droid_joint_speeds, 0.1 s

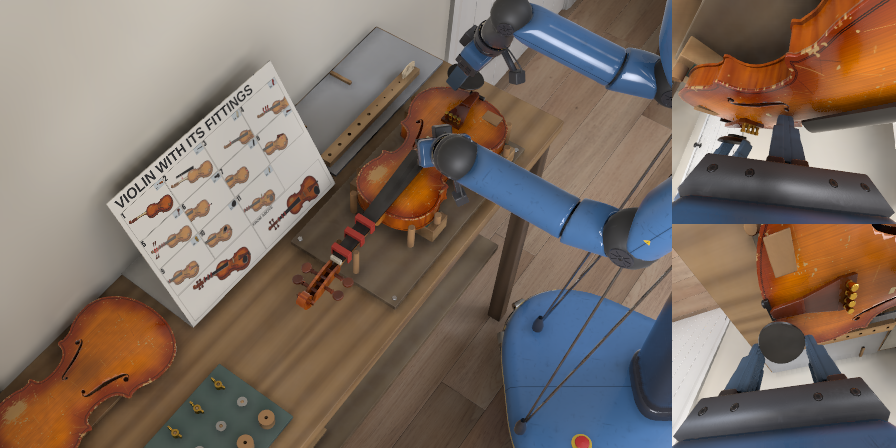R joints 19 -14 123 -8 -89 22, 386 -355 985, 27 -25 -93, 68 74 0, 57. L joints -35 12 80 36 -62 -55, 455 -193 956, 11 -71 -70, 99 15 0, 0. Torso joints 820. Base. Camera 614 979 2378, 2 -57 -82, -100 0 -2

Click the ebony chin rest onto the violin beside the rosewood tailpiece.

[-0.57, -0.56, 0.42, -0.12, 0.13, 0.31, 0.49, 0.00, -0.01, 0.01, 0.00, 0.00, 0.00, 1.00, 0.000, 0.000, 0.000, 0.00]
